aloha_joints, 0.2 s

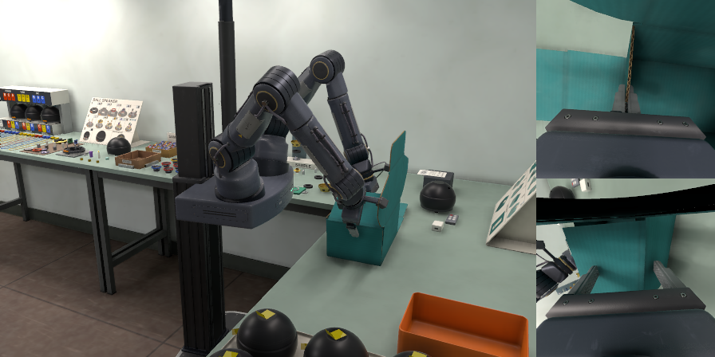R joints 28 41 14 109 27 38 -35, 441 -141 923, 7 71 -70, -6 -69 -72, 100. L joints -39 60 -36 115 -51 -8 66, 475 104 847, 37 -4 -93, -10 -100 0, 2. Torso joints 574. Base. Camera 601 -1501 1475, -30 91 -30, 95 31 -1
[-0.687, 1.049, -0.622, 2.011, -0.894, -0.139, 1.151, 0.02, 0.482, 0.721, 0.253, 1.894, 0.473, 0.658, -0.604, 0.91, 0.574, 0.000, 0.000, 0.000]

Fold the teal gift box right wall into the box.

[-0.660, 1.050, -0.593, 1.993, -0.911, -0.108, 1.153, 0.00, 0.482, 0.720, 0.253, 1.893, 0.474, 0.660, -0.603, 0.91, 0.574, 0.000, 0.000, 0.000]
